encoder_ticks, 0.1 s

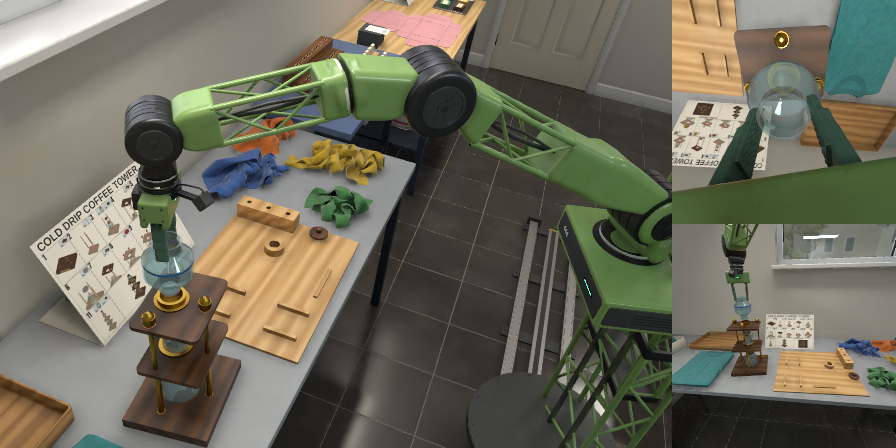R joints -18 59 43 0 78 15, 1078 342 450, -1 0 -100, -6 100 1, 52. Torso joints 816. Base. Camera 799 1137 1189, -2 -78 -63, -99 -6 10
1838,2724,2540,2053,2934,2220,52,816,0,0,2048

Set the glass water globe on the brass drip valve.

1838,2734,2538,2056,2941,2219,43,816,0,0,2048
